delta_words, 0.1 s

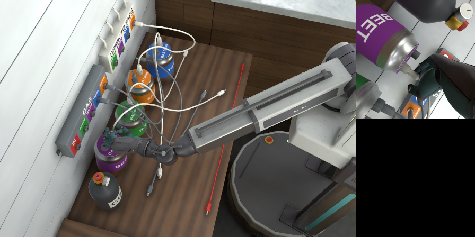R -231 1170 616, -50 10 86, -87 -1 -50, 23, tips 15 28 122, 23 65 123, 6 67 123, -8 31 79, -18 32 70. Base. Camera 2155, 0 87 49, 100 0 0

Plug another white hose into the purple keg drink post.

R right 1 down 1 near 1 tipaway 0 close 3t500499500i500494499m500500500r500500499l500500500 B500500500
